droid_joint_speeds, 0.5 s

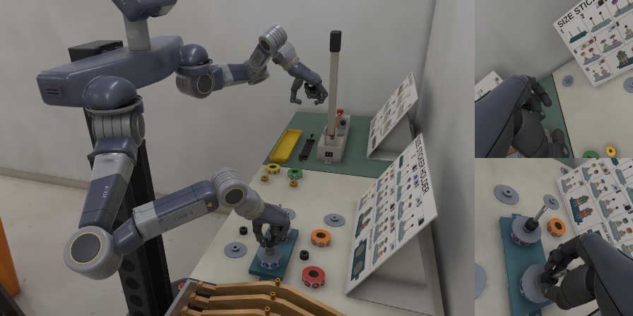R joints 68 55 -88 110 65 -67 -13, 435 -159 86, -1 0 -100, 65 76 0, 16, tips 15 30 124, 24 61 125, 6 62 125, -10 42 56, -22 42 51. L joints 62 87 -56 115 70 -100 49, 452 259 311, 0 0 -100, -99 -11 0, 23, tips 17 -20 107, 16 -74 108, 6 -44 74, -10 -40 66, -22 -39 60. Torso joints 589. Base. Camera 637 -874 697, -32 83 -45, 94 34 -5

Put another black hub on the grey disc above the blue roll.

[0.04, -0.03, -0.08, -0.03, -0.04, 0.06, -0.04, 0.99, 0.000, 0.000, 0.000, 0.000, 0.000, 0.000, 0.000, 0.000, 0.000, 0.000, 0.000, 0.000, 0.000, 0.000, 0.000, 0.00, 0.00, 0.00, 0.00, 0.00, 0.00, 0.00, 0.76, 0.000, 0.000, 0.000, 0.000, 0.000, 0.000, 0.000, 0.000, 0.000, 0.000, 0.000, 0.000, 0.000, 0.000, 0.000, 0.000, 0.000, 0.000, 0.000]
